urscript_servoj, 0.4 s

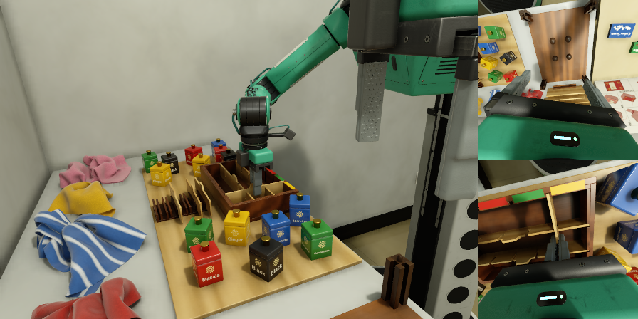R joints 51 17 -81 103 52 -95 64, 449 19 820, 1 0 -100, -29 96 0, 3. L joints -48 81 61 120 91 -104 23, 385 528 1100, 0 0 -100, 0 100 0, 110. Torso joints 696. Base. Camera 527 753 1187, -5 -93 -35, -100 7 -6
servoj([0.8826, 0.2907, -1.4066, 1.7909, 0.9095, -1.6501, 1.1233]) # right
rq_move(247) # right
servoj([-0.8305, 1.4155, 1.0629, 2.0976, 1.5930, -1.8178, 0.4013]) # left
rq_move(0) # left
set_torso([0.696])
set_base([0.000, 0.000, 0.0000])

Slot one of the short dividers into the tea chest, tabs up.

servoj([0.8768, 0.2880, -1.4109, 1.7812, 0.9032, -1.6429, 1.1200]) # right
rq_move(220) # right
